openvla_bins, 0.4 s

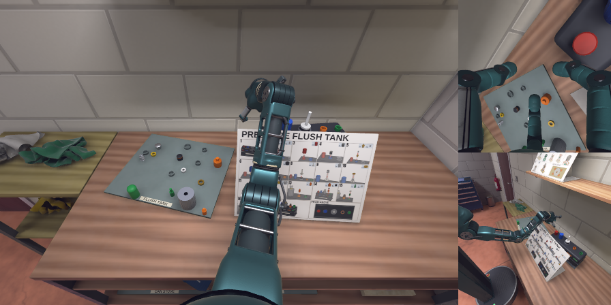R 88 -146 746, -10 26 96, 17 96 -24, 55, tips 0 -36 153, 31 18 152, -31 18 152. Base. Camera 651, 0 -71 -70

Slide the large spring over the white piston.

54 147 137 129 113 115 95 128 128 128 128 128 128 128 128 128 128 128 128
